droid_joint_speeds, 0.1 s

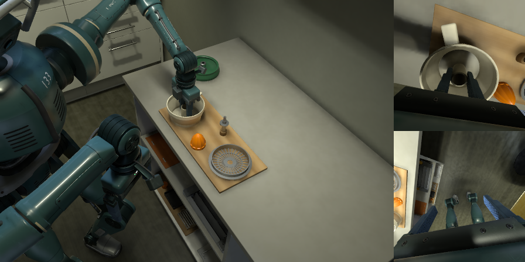R joints 102 22 -84 100 -77 98 -101, 414 -42 243, 0 0 -100, 0 -100 0, 110. L joints 12 104 -39 121 88 -60 86, 298 441 47, 1 0 -100, 87 -49 1, 33. Torso joints 367. Base. Camera 722 -364 933, -29 61 -74, 89 45 2

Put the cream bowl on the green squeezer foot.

[0.00, 0.01, 0.00, 0.01, 0.00, 0.00, 0.00, 0.00, 0.10, 0.17, 0.04, 0.08, 0.20, -0.06, -0.05, 0.78, 0.001, 0.000, 0.000, 0.00]
